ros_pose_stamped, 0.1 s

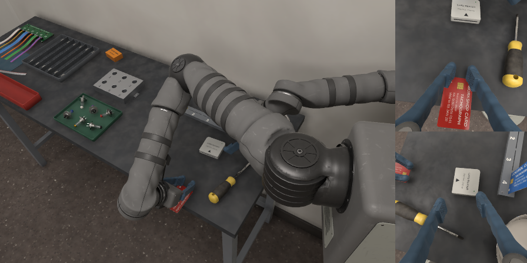R 316 394 79, 0 58 -82, 100 0 -1, 56. L 173 516 21, 65 -25 -72, -36 -93 0, 20. Camera -304 311 868, 62 19 -76, 20 -98 -8
right_pose: {position: {x: 0.3160, y: 0.3942, z: 0.0787}, orientation: {x: -0.675, y: -0.673, z: -0.212, w: 0.215}}
right_gripper: {position: 0.0563}
left_pose: {position: {x: 0.1729, y: 0.5158, z: 0.0212}, orientation: {x: 0.911, y: -0.172, z: 0.370, w: 0.069}}
left_gripper: {position: 0.0200}

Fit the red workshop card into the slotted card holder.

right_pose: {position: {x: 0.3162, y: 0.3939, z: 0.0788}, orientation: {x: -0.675, y: -0.673, z: -0.212, w: 0.215}}
left_pose: {position: {x: 0.1498, y: 0.5259, z: 0.0302}, orientation: {x: 0.911, y: -0.172, z: 0.370, w: 0.069}}
left_gripper: {position: 0.0598}
